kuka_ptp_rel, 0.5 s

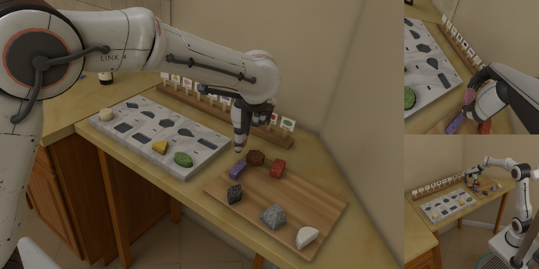R joints 17 20 95 23 48 -75, 700 -84 89, 0 0 -100, 92 40 0, 54, tips 22 29 177, 34 104 178, 9 104 178, -14 61 79, -31 60 72. Torso joints 484. Base. Camera 56 -392 604, 67 46 -58, 59 -81 4

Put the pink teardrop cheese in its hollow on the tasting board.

PTP_REL {A1 -3.91, A2 3.51, A3 -5.16, A4 -0.73, A5 12.66, A6 -18.50}
GRIP(39.7)
